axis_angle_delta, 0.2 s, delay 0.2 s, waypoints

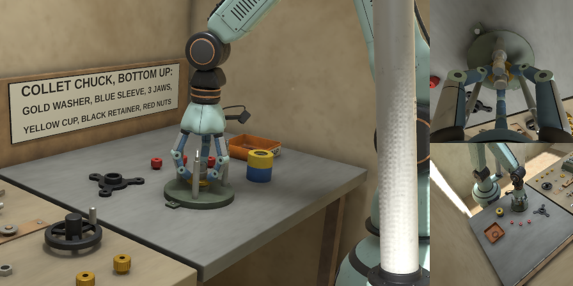R 337 110 52, 0 1 -100, -49 87 0, 37, tips 0 -25 145, 23 13 145, -25 13 145. Base. Camera -313 936 434, 57 -77 -29, -79 -61 6

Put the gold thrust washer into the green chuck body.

position: 0.0 0.0 -1.0; rotation: -0.68 0.72 0.16 0.2; gripper: 2.2; thumb: 0.0 1.5 -0.6; index: -2.1 -1.2 -1.2; middle: 2.3 -1.2 -1.2
base: -0.1 0.0 0.0
